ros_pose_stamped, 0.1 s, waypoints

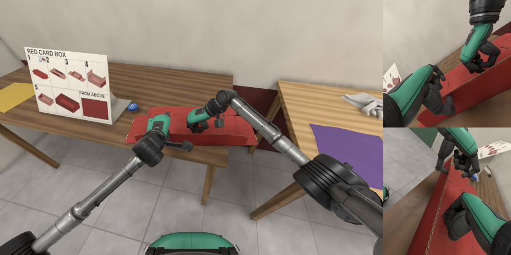R 535 -18 816, 2 -1 -100, 17 98 -1, 0, tips 21 44 80, 17 48 125, 6 43 75, -10 40 66, -23 39 60. L 507 94 866, 46 0 -89, -89 1 -46, 28, tips 16 -17 106, 16 -77 107, 6 -43 74, -10 -40 66, -21 -39 60. Base. Head 0 42. Camera 128 -1 1307, 67 0 -75, 0 -100 0
right_pose: {position: {x: 0.5346, y: -0.0182, z: 0.8165}, orientation: {x: 0.088, y: 0.996, z: -0.004, w: 0.010}}
right_gripper: {position: 0.0000}
right_thumb: {thumb_x: 0.0206, thumb_y: 0.0438, thumb_z: 0.0803}
right_index: {index_x: 0.0171, index_y: 0.0481, index_z: 0.1246}
right_middle: {middle_x: 0.0058, middle_y: 0.0432, middle_z: 0.0746}
right_ring: {ring_x: -0.0104, ring_y: 0.0399, ring_z: 0.0663}
right_little: {little_x: -0.0226, little_y: 0.0390, little_z: 0.0595}
left_pose: {position: {x: 0.5072, y: 0.0943, z: 0.8657}, orientation: {x: -0.685, y: 0.690, z: -0.166, w: 0.165}}
left_gripper: {position: 0.0276}
left_thumb: {thumb_x: 0.0160, thumb_y: -0.0172, thumb_z: 0.1064}
left_index: {index_x: 0.0163, index_y: -0.0765, index_z: 0.1074}
left_middle: {middle_x: 0.0062, middle_y: -0.0432, middle_z: 0.0743}
left_ring: {ring_x: -0.0101, ring_y: -0.0400, ring_z: 0.0658}
left_little: {little_x: -0.0215, little_y: -0.0385, little_z: 0.0596}
base: {forward: 0.0000, left: 0.0000, turn_left: 0.000}
head: {pan: -0.001, tilt: 0.734}

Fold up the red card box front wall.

right_pose: {position: {x: 0.5327, y: -0.0198, z: 0.7991}, orientation: {x: 0.095, y: 0.995, z: -0.011, w: 0.002}}
right_thumb: {thumb_x: 0.0206, thumb_y: 0.0439, thumb_z: 0.0802}
right_index: {index_x: 0.0145, index_y: 0.0661, index_z: 0.1279}
right_middle: {middle_x: 0.0058, middle_y: 0.0432, middle_z: 0.0756}
right_ring: {ring_x: -0.0104, ring_y: 0.0397, ring_z: 0.0667}
right_little: {little_x: -0.0224, little_y: 0.0389, little_z: 0.0602}
left_pose: {position: {x: 0.4879, y: 0.0958, z: 0.8579}, orientation: {x: -0.686, y: 0.690, z: -0.162, w: 0.163}}
left_gripper: {position: 0.0267}
left_thumb: {thumb_x: 0.0159, thumb_y: -0.0165, thumb_z: 0.1051}
left_index: {index_x: 0.0162, index_y: -0.0766, index_z: 0.1076}
left_middle: {middle_x: 0.0062, middle_y: -0.0431, middle_z: 0.0743}
left_ring: {ring_x: -0.0103, ring_y: -0.0401, ring_z: 0.0660}
left_little: {little_x: -0.0212, little_y: -0.0384, little_z: 0.0597}
base: {forward: -0.0001, left: -0.0001, turn_left: 0.000}
head: {pan: -0.003, tilt: 0.734}
